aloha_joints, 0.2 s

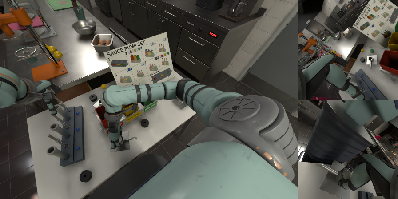R joints 46 36 -57 109 121 -100 -39, 289 -54 125, 0 0 -100, -76 65 0, 28, tips 12 17 104, 18 58 106, 3 57 105. L joints 71 47 -56 114 83 -98 88, 477 66 295, 0 0 -100, -94 34 0, 81, tips 13 10 103, 18 -89 104, 3 -90 105. Torso joints 334. Base. Head -36 51. Camera 78 -44 656, 47 -37 -80, -59 -81 3
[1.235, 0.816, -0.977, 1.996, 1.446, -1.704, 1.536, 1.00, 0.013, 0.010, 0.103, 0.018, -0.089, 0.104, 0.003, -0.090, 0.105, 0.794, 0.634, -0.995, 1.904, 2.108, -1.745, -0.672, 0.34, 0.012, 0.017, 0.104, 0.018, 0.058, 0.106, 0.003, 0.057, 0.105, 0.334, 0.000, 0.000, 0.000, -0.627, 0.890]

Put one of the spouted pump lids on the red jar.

[1.234, 0.816, -0.978, 1.996, 1.445, -1.704, 1.535, 1.00, 0.013, 0.010, 0.103, 0.018, -0.089, 0.104, 0.003, -0.090, 0.105, 0.822, 0.722, -0.909, 1.991, 2.054, -1.604, -0.425, 0.16, 0.014, 0.037, 0.099, 0.017, 0.044, 0.102, 0.003, 0.052, 0.103, 0.334, 0.000, 0.000, 0.000, -0.627, 0.890]
